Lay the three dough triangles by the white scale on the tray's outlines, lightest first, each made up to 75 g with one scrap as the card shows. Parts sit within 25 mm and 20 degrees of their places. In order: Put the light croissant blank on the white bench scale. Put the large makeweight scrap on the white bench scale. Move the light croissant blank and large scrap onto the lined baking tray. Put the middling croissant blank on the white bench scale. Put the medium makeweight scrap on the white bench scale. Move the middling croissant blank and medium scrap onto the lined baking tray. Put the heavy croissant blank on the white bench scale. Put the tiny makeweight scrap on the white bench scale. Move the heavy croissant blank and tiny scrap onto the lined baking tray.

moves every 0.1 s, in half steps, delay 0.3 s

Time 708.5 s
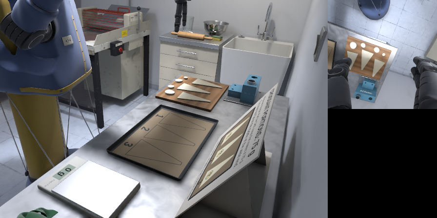C528 R525558592500600501518499598152t500408677i515590678m485590678e457458504

R497498503
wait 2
Re508500502
R499500502
Re511494499
Re513494499
Re513490497
Re516492496
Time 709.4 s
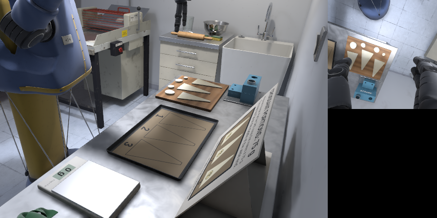C528 R526558592500600501518499598152t500408677i515590678m485590678e458457504

Re516490496
Re518490496
Re518488496
Re518486496
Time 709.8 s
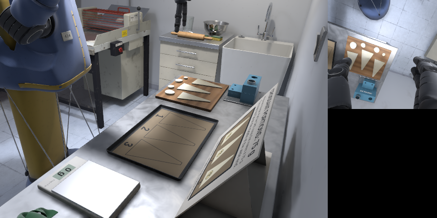C528 R526558592500600501518499598152t500408677i515590678m485590678e460455503

Re520486495
Re520484495
Re520482495
Re522482495
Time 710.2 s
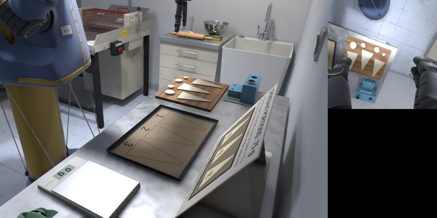C528 R526558592500600501518499598152t500408677i515590678m485590678e463452502

Re522482495
Re521482497
R497498503e521484497
Re521484497
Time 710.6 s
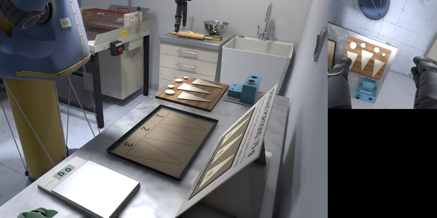C528 R526559592500600501518499598152t500408677i515590678m485590678e466447501

Re519482497
Re519484499
Re519486499
Re519486499
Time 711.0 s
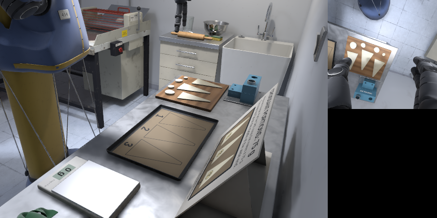C528 R526559592500600501518499598152t500408677i515590678m485590678e470443500

Re519484499
Re519484499
Re518484501
Re518484501
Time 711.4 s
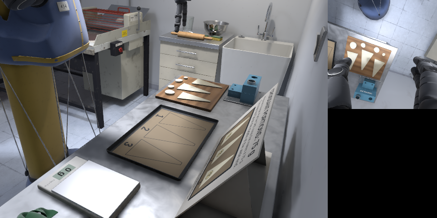C528 R526559592500600501518499598152t500408677i515590678m485590678e474439500

Re518484501
R497496503e518484501
Re518484501
R498496501e518484501
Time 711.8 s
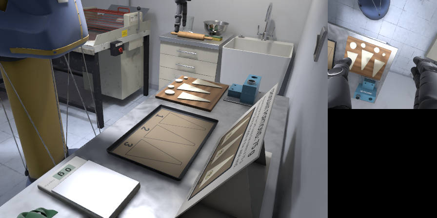C528 R526559592500600501518499598152t500408677i515590678m485590678e477435500

Re516486502
Re514488502
Re512492501
Re510492501
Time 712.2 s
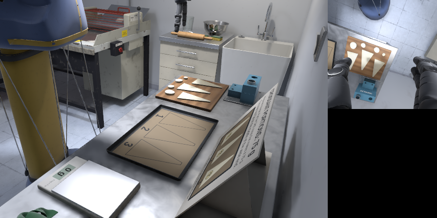C528 R526558592500600501518499598152t500408677i515590678m485590678e480430501

Re510494503
Re508494502
Re508496502
hold
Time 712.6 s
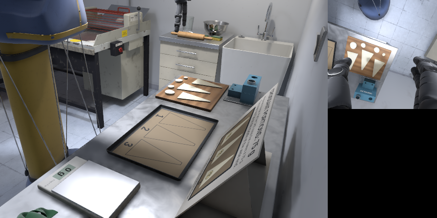C528 R526559592500600501518499598152t500408677i515590678m485590678e482427501

R497496503e506500500
Re506502500
hold
hold
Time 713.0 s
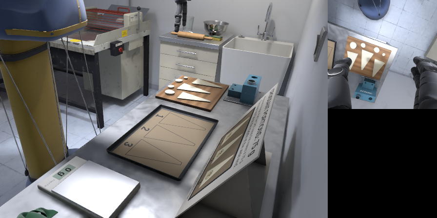C528 R526559592500600501518499598152t500408677i515590678m485590678e484426502

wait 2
Rt500499499i500501499m500501499
Rt500493496i500507496m500507496
Rt500483489i500517490m500517490
Rt500478484i500524486m500524486
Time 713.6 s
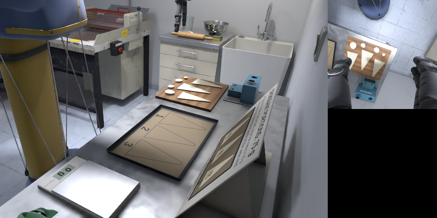C528 R525558592500600501518499598152t500408677i515590678m485590678e484426502

Rt500480484i500521486m500521486
hold
Rt500495495
hold
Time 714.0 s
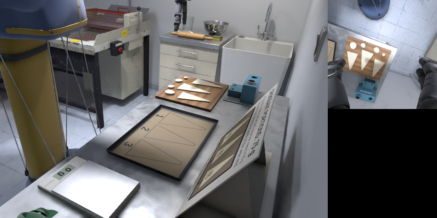C528 R525558592500600501518499598152t500393667i515606669m485606669e484425501

hold
R504508486500490500500t500507507i500493504m500493504
R511522466500478500500t500512511i500487508m500487508
R520540441500464500500t500512510i500488508m500488508e502512469
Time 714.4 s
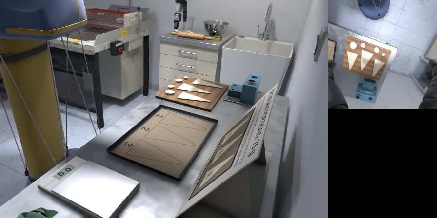C528 R525558592500600501518499598152t500381656i515618661m485618661e484425501

R526552426500454500500t500513510i500490507m500490507e501512465
R530562411500446500500t500512509i500487509m500487509e503518459
R531566405500442500500t500512508i500488508m500488508e503522457
R532568403501440498500t500505502i500496502m500496502e505534450
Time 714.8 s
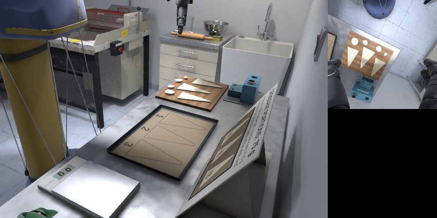C528 R528563585500600501504499600152t500391666i515608667m485608667e484426498

R532568403499438498500t500515505i500489504m500489504e509558434
R534568402499438498500t500501500i500497501m500497501e511582418
R534570402498440499500t500511504i500489505m500489505e510594414
R532568403498440499500t500495499i500501501m500501501e504584422
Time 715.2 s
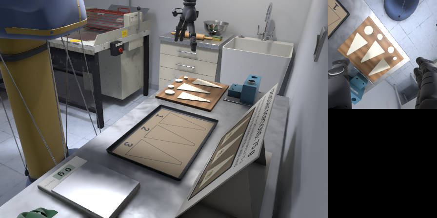C528 R535578565499600501463499593152t500405675i515596675m485596675e484430488

R531570405499440498500i500502500m500502500e500584430
R528580418501448498500e500596436
R524592432501456498500t500498499e505592458
R516598457499472498500e511576489
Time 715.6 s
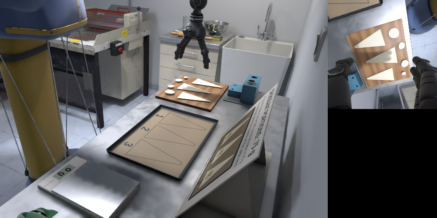C528 R542593544499600500426499567152t500413678i515588679m485588679e486447471

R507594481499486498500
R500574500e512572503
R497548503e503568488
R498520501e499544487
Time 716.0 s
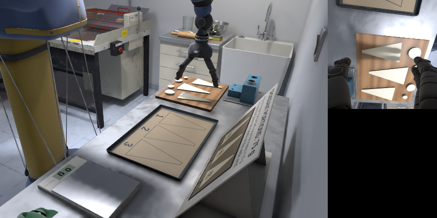C528 R547612528499600501409499541152t500406676i515592678m485592678e486464462

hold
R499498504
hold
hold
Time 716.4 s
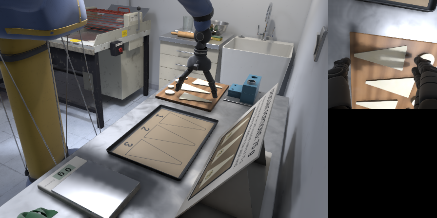C528 R547624528500600500408499539152t500406676i515592678m485592678e487476461

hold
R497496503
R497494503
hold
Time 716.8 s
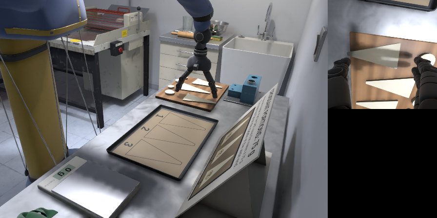C528 R547624528500600500408500539152t500406676i515592678m485592678e487476461

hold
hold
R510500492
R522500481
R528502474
